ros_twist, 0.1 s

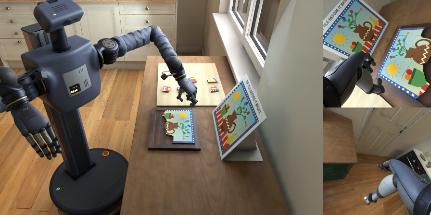R 420 -320 313, 0 0 -100, 100 0 0, 96, tips 15 -12 123, 21 106 124, 4 106 125, -13 107 122, -28 104 102. L 461 384 75, -1 -3 -100, -100 -2 1, 27, tips 16 -18 107, 16 -76 108, 6 -43 74, -10 -40 66, -22 -39 60. Base. Camera 1071 -532 891, -51 60 -61, 77 64 -1

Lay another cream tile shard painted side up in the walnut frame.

right_twist: {linear: {x: 0.000, y: 0.000, z: 0.000}, angular: {x: 0.00, y: 0.00, z: 0.00}}
right_gripper: {position: 0.096}
right_thumb: {thumb_x: 0.000, thumb_y: 0.000, thumb_z: 0.000}
right_index: {index_x: 0.000, index_y: 0.000, index_z: 0.000}
right_middle: {middle_x: 0.000, middle_y: 0.000, middle_z: 0.000}
right_ring: {ring_x: 0.000, ring_y: 0.000, ring_z: 0.000}
right_little: {little_x: 0.000, little_y: 0.000, little_z: 0.000}
left_twist: {linear: {x: -0.043, y: 0.263, z: 0.000}, angular: {x: 0.02, y: -0.02, z: 1.62}}
left_gripper: {position: 0.027}
left_thumb: {thumb_x: 0.000, thumb_y: 0.000, thumb_z: 0.000}
left_index: {index_x: 0.000, index_y: 0.000, index_z: 0.000}
left_middle: {middle_x: 0.000, middle_y: 0.000, middle_z: 0.000}
left_ring: {ring_x: 0.000, ring_y: 0.000, ring_z: 0.000}
left_little: {little_x: 0.000, little_y: 0.000, little_z: 0.000}
cmd_vel: {linear: {x: 0.000, y: 0.000}, angular: {z: 0.00}}
